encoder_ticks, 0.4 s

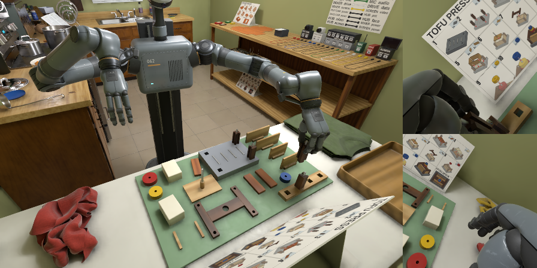R joints 50 77 -15 117 -105 94 -137, 494 -205 308, 0 0 -100, 100 0 0, 96, tips 17 -13 122, 29 106 123, 6 107 125, -18 107 121. L joints 59 61 -42 75 67 -65 16, 736 365 192, 1 1 -100, -99 10 -1, 17, tips 17 -28 123, 25 -61 125, 6 -61 125, -14 -42 57. Torso joints 619. Camera 1155 -154 672, -76 25 -60, 31 95 0
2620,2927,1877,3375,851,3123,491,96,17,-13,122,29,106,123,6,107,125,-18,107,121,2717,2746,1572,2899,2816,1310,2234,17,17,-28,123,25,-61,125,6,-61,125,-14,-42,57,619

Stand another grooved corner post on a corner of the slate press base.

2620,2927,1877,3376,850,3122,492,96,17,-13,122,29,106,124,6,107,125,-18,107,121,2706,2768,1592,3000,2928,1293,2100,2,19,-51,115,24,-49,120,6,-51,120,-13,-43,56,619
